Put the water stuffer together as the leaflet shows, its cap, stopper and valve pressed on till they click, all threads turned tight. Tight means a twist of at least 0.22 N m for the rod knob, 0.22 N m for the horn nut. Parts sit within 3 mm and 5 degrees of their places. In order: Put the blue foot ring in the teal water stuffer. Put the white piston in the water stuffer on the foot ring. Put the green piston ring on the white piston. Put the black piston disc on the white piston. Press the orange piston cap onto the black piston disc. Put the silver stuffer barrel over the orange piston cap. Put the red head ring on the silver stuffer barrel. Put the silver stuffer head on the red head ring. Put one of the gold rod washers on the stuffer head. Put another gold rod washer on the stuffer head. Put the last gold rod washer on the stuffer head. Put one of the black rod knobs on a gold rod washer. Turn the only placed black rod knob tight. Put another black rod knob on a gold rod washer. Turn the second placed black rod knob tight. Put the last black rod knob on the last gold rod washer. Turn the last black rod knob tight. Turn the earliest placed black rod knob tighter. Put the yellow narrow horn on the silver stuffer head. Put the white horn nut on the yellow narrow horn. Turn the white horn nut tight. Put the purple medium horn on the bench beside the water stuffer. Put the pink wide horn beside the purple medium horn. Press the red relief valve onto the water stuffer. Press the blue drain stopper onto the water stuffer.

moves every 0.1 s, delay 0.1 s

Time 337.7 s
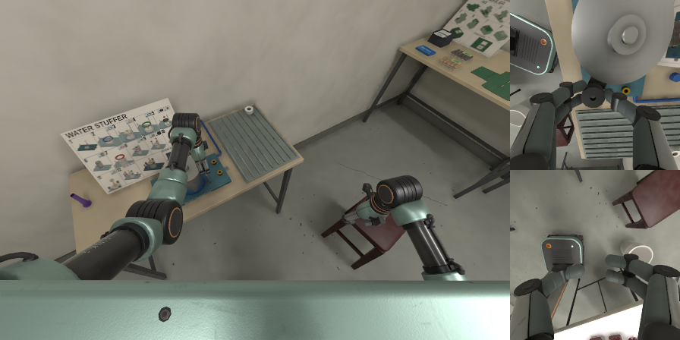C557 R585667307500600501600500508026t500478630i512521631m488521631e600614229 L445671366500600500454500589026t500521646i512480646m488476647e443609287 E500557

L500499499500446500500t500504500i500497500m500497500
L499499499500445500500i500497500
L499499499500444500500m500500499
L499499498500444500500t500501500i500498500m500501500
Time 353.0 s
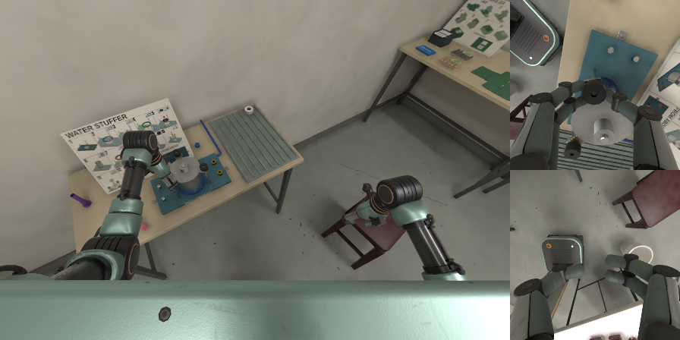C557 R585667307500600501600500508026t500478630i512521631m488521631e600614229 L415671348500600500429500570023t500521645i512478647m488483646e420617269 E500557

hold
L499499499500506500500
L499499499500511500500
L499499499500508500500
hold
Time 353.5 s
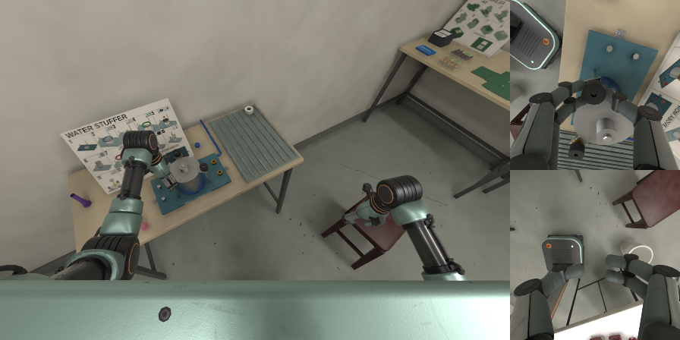C557 R585668307500600501600500508026t500478630i512521631m488521631e600614229 L415671348500600500435500576023t500521645i512478647m488484646e420617269 E500557

hold
Lt500491497i500514495m500503499
L498498498t500497499i500505499m500501500
Lt500501500i500499500m500499500
L498495498500501500500t500502500i500498500m500498500
L498483498t500503500i500497500m500497500
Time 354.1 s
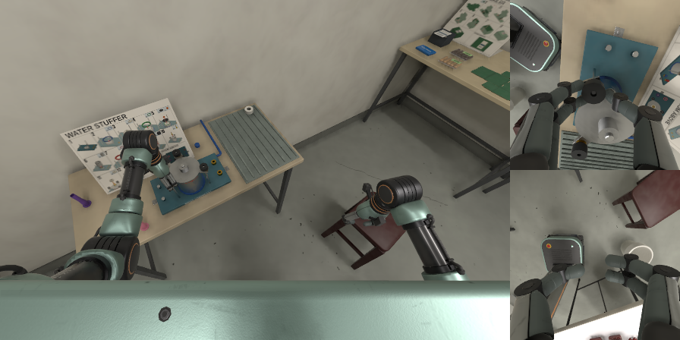C557 R585668307500600501600500508026t500478630i512521631m488521631e600614229 L415671348500600500437500577026t500523645i512476648m488482646e420617269 E500557

L497471496t500504500i500497500m500496500
L488472488500499500500t500505500i500496499m500492499
L477482479500497500500m500492500
L469496473500496500500
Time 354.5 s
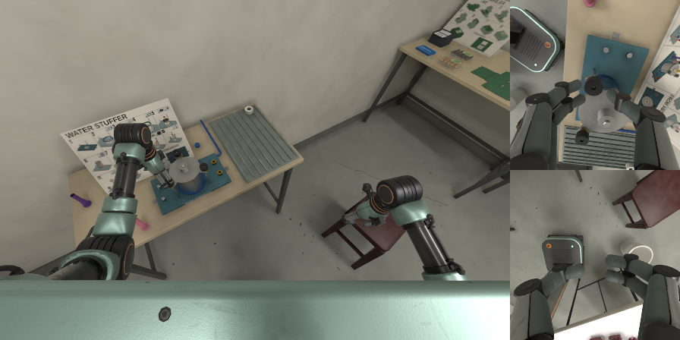C557 R585668307500600501600500508026t500478630i512521631m488521631e600614229 L413662346500600500436500577034t500527645i512473647m488477646e416617267 E500557

L465508469500496500500
L463513467500496499500t500501501
L463513467500496499500
L463513467500495500500
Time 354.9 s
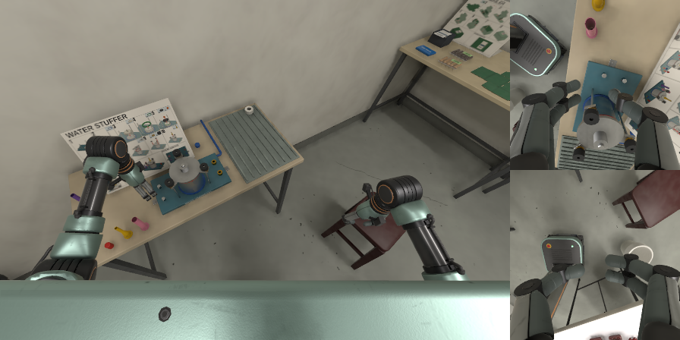C557 R585667307500600501600500508026t500478630i512521631m488521631e600614229 L398664334500600500432500573040t500529645i512471647m488472646e400614254 E500557

L464513468500495500500i500501500
L464513468500496500500
L463513468500496500500
L463513468500496500500
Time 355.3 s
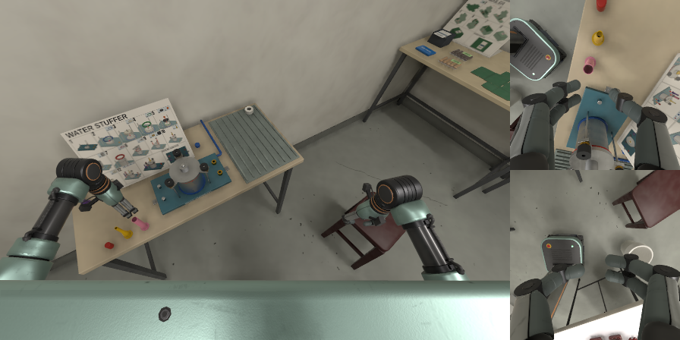C557 R585667308500600501600500508026t500478630i512521631m488521631e600614229 L382670320500600500427500569041t500529646i512472647m488472646e384604241 E500557

L466513470500496500500
L478514479500497500500
L490515490
L498511497
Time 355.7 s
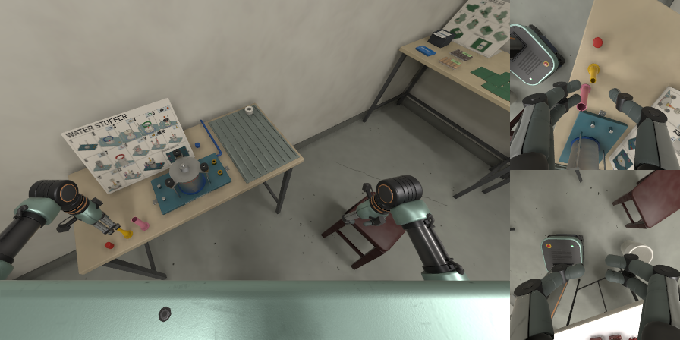C557 R586667308500600501600500508026t500478630i512521631m488521631e601614230 L368677308500600500423500564040t500529646i512472647m488472646e376595233 E500557

L500506499
hold
hold
hold
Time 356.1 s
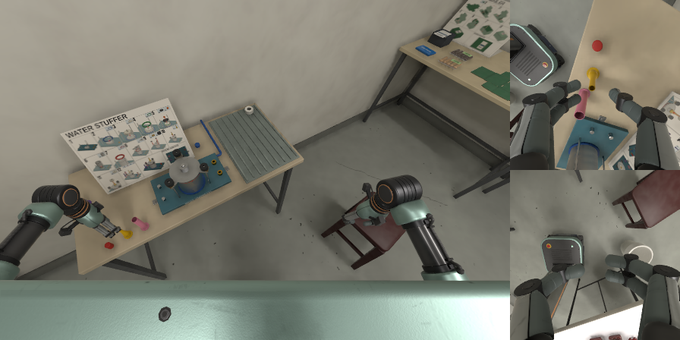C557 R585668308500600500600500508026t500478630i512521631m488521631e600614229 L368680308500600500423500564040t500529646i512472647m488472646e377596232 E500557

hold
hold
L502499500
hold
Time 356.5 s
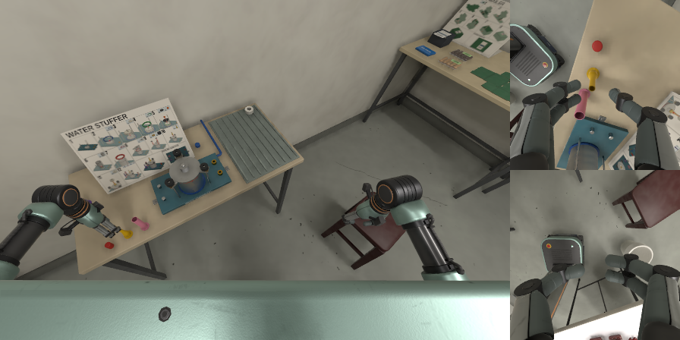C557 R585667308500600501600500508026t500478630i512521631m488521631e600614229 L368680308500600500423500564040t500529646i512472647m488472646e377596233 E500557

hold
hold
Lt500495500i500505500m500504501
hold
Lm500505500
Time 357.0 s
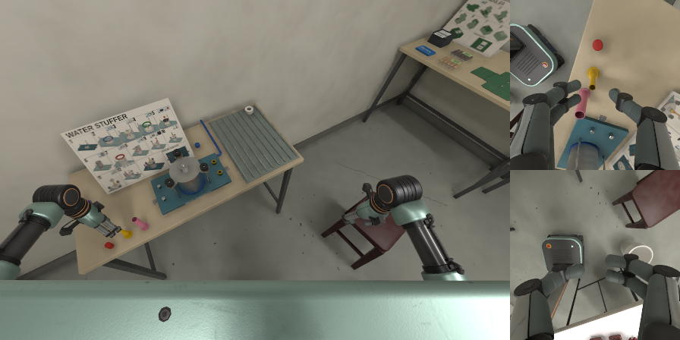C557 R585667308500600501600500508026t500478630i512521631m488521631e600614229 L368680308500600500423500564039t500528646i512473647m488472646e377597233 E500557

Lt500495498i500503499m500503499
L501504500t500499500i500501500m500501500
L503515500
L504523500
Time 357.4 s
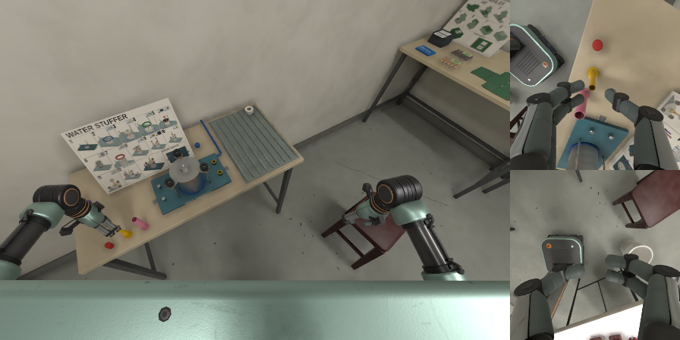C557 R585667308500600501600500508026t500478630i512521631m488521631e600614229 L368682308500600500423500564029t500523645i512477646m488477647e380599233 E500557

L502526500
L501527500
L501528499
L501526499
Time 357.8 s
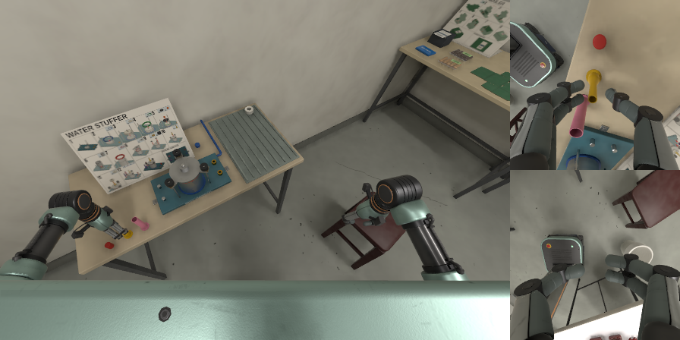C557 R585667308500600501600500508026t500478630i512521631m488521631e600614229 L369694308500600500423500564030t500524646i512477647m488476647e387607237 E500557

L501524499
L500518499
L500510499
L500504500
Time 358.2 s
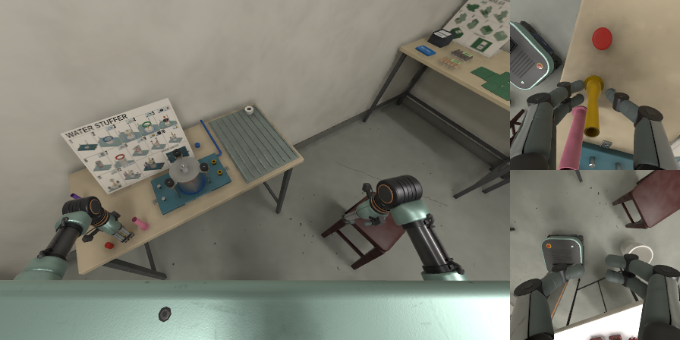C557 R585667308500600501600500508026t500478630i512521631m488521631e600614229 L369703308500600500423500564030t500524646i512477647m488476647e391610240 E500557

hold
hold
hold
Lt500494500i500505500m500506500
hold
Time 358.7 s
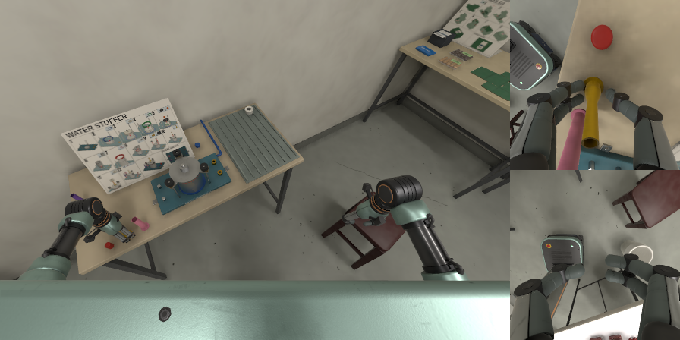C557 R585667308500600501600500508026t500478630i512521631m488521631e600614229 L369704308500600500423500564030t500524646i512477647m488477647e392611240 E500557

Lt500494500i500505500m500506500
Lt500494500i500505500m500506500
Lt500494500i500505500m500506500
Lt500499500i500500499m500506500
